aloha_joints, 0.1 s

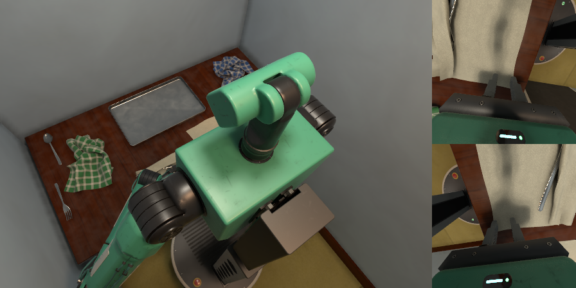R joints -1 10 -53 112 5 -103 -35, 288 -3 827, 0 0 -100, 100 0 0, 29. L joints -4 40 -44 124 24 -90 -36, 288 201 830, 0 -1 -100, -100 0 0, 29. Torso joints 808. Base. Camera -109 282 1996, 36 -34 -87, -57 -82 9
[-0.076, 0.697, -0.776, 2.166, 0.423, -1.572, -0.637, 0.26, -0.021, 0.167, -0.927, 1.948, 0.082, -1.799, -0.615, 0.26, 0.808, 0.000, 0.000, 0.000]

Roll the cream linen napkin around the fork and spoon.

[-0.086, 0.696, -0.786, 2.154, 0.405, -1.558, -0.634, 0.23, -0.032, 0.173, -0.933, 1.938, 0.076, -1.778, -0.610, 0.24, 0.808, 0.000, 0.000, 0.000]
